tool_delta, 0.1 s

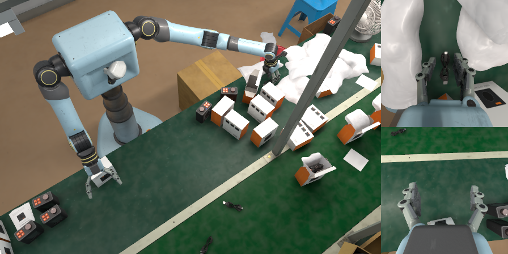R -359 1291 413, 31 74 -60, -85 -7 -53, 104. L 453 1475 1124, 25 97 0, 53 -14 -84, 42. Camera 1489, -1 88 48, 100 1 0

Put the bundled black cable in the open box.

R500500501 L500500504500500500499
